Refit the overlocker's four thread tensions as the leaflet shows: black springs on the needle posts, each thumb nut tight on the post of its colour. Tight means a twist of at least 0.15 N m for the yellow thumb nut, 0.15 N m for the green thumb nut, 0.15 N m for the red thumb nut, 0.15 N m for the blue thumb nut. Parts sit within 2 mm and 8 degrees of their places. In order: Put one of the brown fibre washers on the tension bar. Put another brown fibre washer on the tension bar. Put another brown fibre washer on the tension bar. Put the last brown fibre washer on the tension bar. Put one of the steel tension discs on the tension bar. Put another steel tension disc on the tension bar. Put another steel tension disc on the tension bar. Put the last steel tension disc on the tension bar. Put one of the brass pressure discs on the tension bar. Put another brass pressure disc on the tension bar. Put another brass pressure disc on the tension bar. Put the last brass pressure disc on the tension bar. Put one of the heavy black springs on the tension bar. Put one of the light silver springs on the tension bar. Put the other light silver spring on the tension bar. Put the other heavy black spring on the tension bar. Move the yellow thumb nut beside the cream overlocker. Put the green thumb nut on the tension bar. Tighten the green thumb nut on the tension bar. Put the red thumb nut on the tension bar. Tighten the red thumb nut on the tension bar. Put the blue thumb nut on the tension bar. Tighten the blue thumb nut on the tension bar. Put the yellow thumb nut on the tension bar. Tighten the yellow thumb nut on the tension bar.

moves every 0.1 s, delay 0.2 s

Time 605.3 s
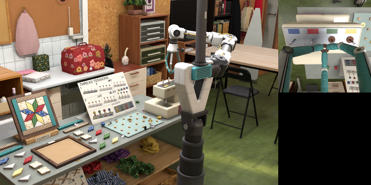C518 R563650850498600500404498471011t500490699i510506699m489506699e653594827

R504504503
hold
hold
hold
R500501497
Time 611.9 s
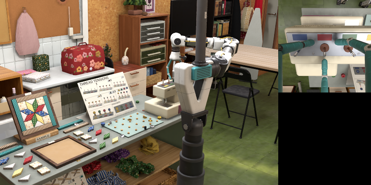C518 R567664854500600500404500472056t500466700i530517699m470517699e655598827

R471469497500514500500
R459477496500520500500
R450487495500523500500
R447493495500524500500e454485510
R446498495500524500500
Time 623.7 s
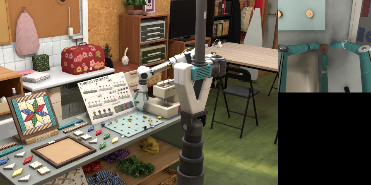C518 R510725851500600500472500596030t500479699i518511699m481511700e594618834

hold
hold
Rm498501500
hold
hold
Rm499500500
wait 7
Rm499499500
hold
Rm499499501
hold
hold
hold
Rm499499500
R500499499
R500498499
hold
hold
Rm501500500
hold
R500498499
hold
R500498499
R500498499
hold
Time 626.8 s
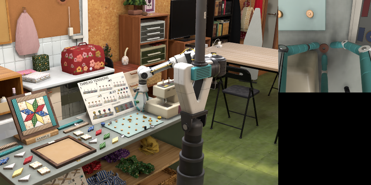C518 R510725851500600500472500596030t500479699i518511699m482510700e595618834

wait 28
Rt500496500i503501500m497502500
hold
hold
hold
hold
hold
Rt500504501i496498500m505498500
hold
Rt500504500i496498500m505497500
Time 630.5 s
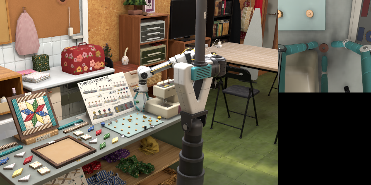C518 R510725851500600500472500596037t500475699i521512699m479512700e595618834

Rt500506500i496498500m505497500
Rt500506500i496498500m505497500
Rt500505500i496498500m505497500
Rt500506500i496498500m505497500
Rt500506500i496498500m505497500
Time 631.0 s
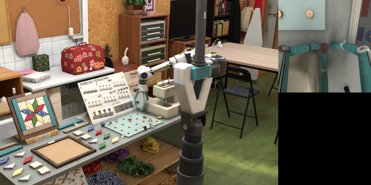C518 R510725851500600500472500596019t500484700i515508699m487508700e595618834

Rt500506500i496498500m500500499
Rt500506499i496498500
Rt500504499i497498499m504497499
Rt500507497i492494496m511494497
Rt500511496i487491494m516491495
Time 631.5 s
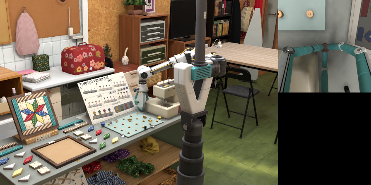C518 R510724851499600500472500596011t500491700i511508700m490506699e595618834

Rt500510496i488492495m514492495
Rt500511495i486491494m516491493
hold
Rm516491494
hold
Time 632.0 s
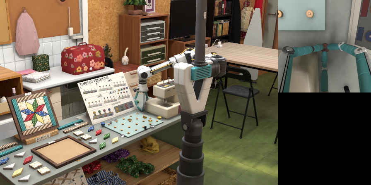C518 R510724851500600500472500596011t500490699i511507700m490506700e595618834

hold
R500496498
R500492498
R500484499
R499475500
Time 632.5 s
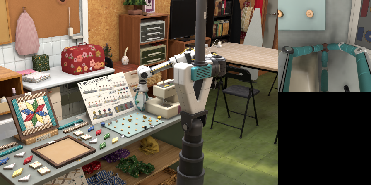C518 R510724851500600500472500596011t500490699i511508700m490506700e595618834

R493463505500502500500
R488454509500505500500e491481499
R483445514500507500500e487476497
R482438516500508500500e485473496
R485434514500508500500e487473496
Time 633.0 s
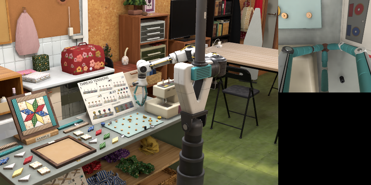C518 R507710854499600500476500597010t500490699i511508700m490506700e594611834

R490431511500508499500e492471495
R496431508500508499500e497469495
R502429506500508499500
R509431503500508500500
R518433503500508500500
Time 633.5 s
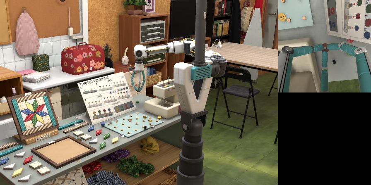C518 R503685859500600500486500599010t500490699i511508700m490506700e591601832

R530440502500508500500
R541446503500507499500e538474500
R552456503500507499500
R559465504500508499500
R564474504500508499500
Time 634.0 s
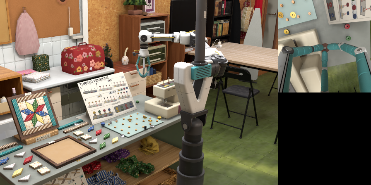C518 R516658861499600500498500600010t500490699i511508700m490506700e604587832

R566482504500508500500
R568488503500508499500
R568492503500508499500e561505494
R569495503499508499500e560507491
R568496504499508500500e558509489
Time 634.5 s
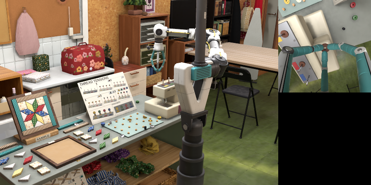C518 R543651863500600501509500600010t500490699i511508700m490506700e630586832

R567497504499508499500e558513486
R564497503500507499500e553514485
R555497502500506499500
R544498501500505499500
R529502500500504499500
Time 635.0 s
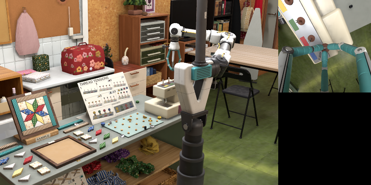C518 R568650865499600500519500598010t500490699i511508700m490506700e649589827

R517505500
R508505499
hold
hold
hold
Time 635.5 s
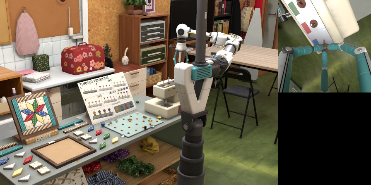C518 R578652866500600500523500597010t500490699i511508700m490506700e659593824

R500501497
R499504497
R499506496
R499507496
R500506496
R500505497
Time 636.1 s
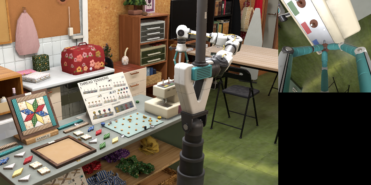C518 R578654866500600500523500597010t500490699i511508700m490506700e659594824

R500505498
R499505499
R499506499
R500506499
R500506498
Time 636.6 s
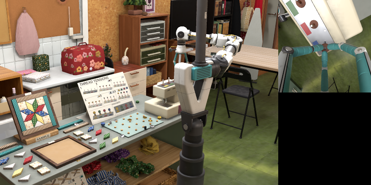C518 R578657865500600500523500597010t500490699i511508700m490506700e659595824

R500506498
R500505498
R500504499
R500502499
hold
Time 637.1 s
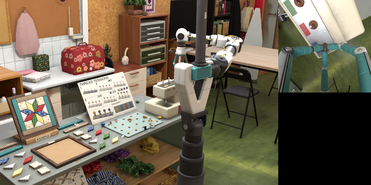C518 R578659865500600500523500597010t500490699i511507700m490506700e660596824

hold
hold
R500506498
R500513498
R500517498
R500515499
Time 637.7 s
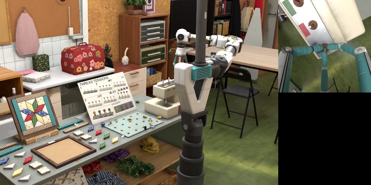C518 R578661865500600500523500597010t500490699i511507700m490506700e660596824

R500511499
R500508499
hold
hold
hold
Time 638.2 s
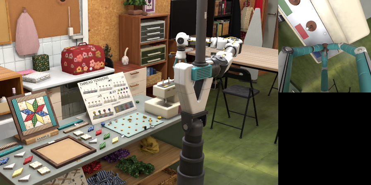C518 R578667865500600500523500597010t500490699i511507699m490505700e660599824

Rt500509497i488493495m513493494
Rt500500499i497498498m503499497
Rt500489500i507504499m492505499
Rt500485501i511506500m488508500
Rt500485501i512507501m487508501
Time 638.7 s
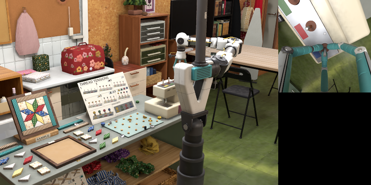C518 R578667865500600500523500597011t500489698i511507699m490505699e660599824

Rt500494501i506503501m493504501
Rt500499500m498501500
hold
R500496498i499500500
R500493498e501497499
R500489498e500494499
R500484498
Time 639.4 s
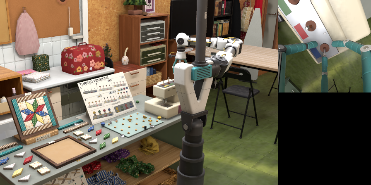C518 R578667865500600500523500597039t500474699i522513699m478513699e660599824

R499476495
R497467488500498500500
R494464474500496500500
R490471456500493500500
R486481442500492500500
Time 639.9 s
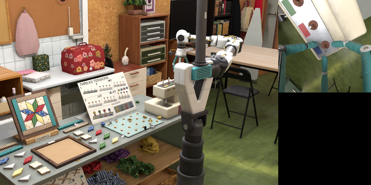C518 R578660864500600500523500597039t500474699i522513699m478513699e660596824

R483491434500491500500
R480497432499491500500e500494499
R478503433499490500500e494491501
R475509434499490500500
R473516436499490500500
